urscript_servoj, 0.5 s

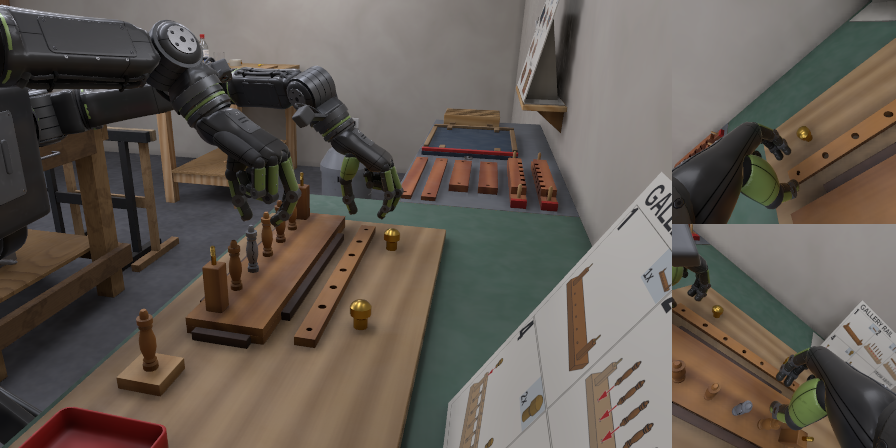R joints 123 23 -111 90 -96 71 -106, 568 -80 1001, 1 0 -100, 99 -12 1, 29, tips 15 25 124, 24 69 126, 6 68 126, -10 40 66, -21 39 60. L joints 100 26 -96 62 79 -61 33, 685 163 930, 0 0 -100, -99 11 0, 36, tips 15 -21 124, 24 -72 125, 7 -73 125, -10 -40 66, -22 -39 60. Torso joints 299. Base. Camera 763 -737 1243, -14 92 -36, 99 15 0
servoj([2.1486, 0.4041, -1.9342, 1.5670, -1.6705, 1.2417, -1.8476]) # right
rq_move(179) # right
set_thumb([0.015, 0.025, 0.124]) # right
set_index([0.024, 0.069, 0.126]) # right
set_middle([0.006, 0.068, 0.126]) # right
set_ring([-0.010, 0.040, 0.066]) # right
set_little([-0.021, 0.039, 0.060]) # right
servoj([1.7452, 0.4589, -1.6672, 1.0783, 1.3758, -1.0643, 0.5823]) # left
rq_move(159) # left
set_thumb([0.015, -0.021, 0.124]) # left
set_index([0.024, -0.072, 0.125]) # left
set_middle([0.007, -0.073, 0.125]) # left
set_ring([-0.010, -0.040, 0.066]) # left
set_little([-0.022, -0.039, 0.060]) # left
set_torso([0.299])
set_base([0.000, 0.000, 0.0000])

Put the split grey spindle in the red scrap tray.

servoj([2.1616, 0.3503, -1.9155, 1.6343, -1.6704, 1.2756, -1.7332]) # right
set_ring([-0.010, 0.041, 0.066]) # right
rq_move(158) # left
